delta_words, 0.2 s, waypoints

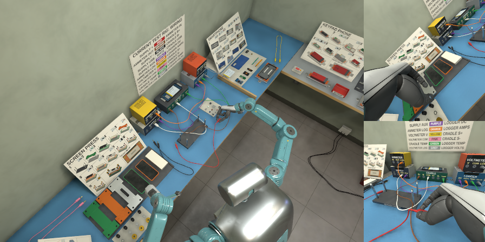R 236 1380 876, -46 76 -45, -70 0 71, 0, tips 16 37 124, 16 58 126, 7 45 63. L -143 1250 342, 2 100 2, 70 0 -71, 11, tips 15 -28 124, 15 -65 126, 6 -43 74. Base. Camera 1474, -1 85 53, 100 1 0

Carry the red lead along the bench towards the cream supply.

R right 9 down 32 away 24 cw 4t501507498i502491498m500500501 L right 0t500500500i500500500m500500500 B500500500
